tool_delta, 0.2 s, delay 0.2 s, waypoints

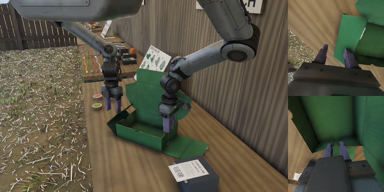R 101 532 856, -1 100 -1, 54 2 84, 26. L -160 502 989, 0 100 0, 86 0 -52, 52. Base. Camera 611, -1 40 92, 100 2 0

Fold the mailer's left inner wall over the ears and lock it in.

R497498508501500500502 L499523496491500500533 B500500500
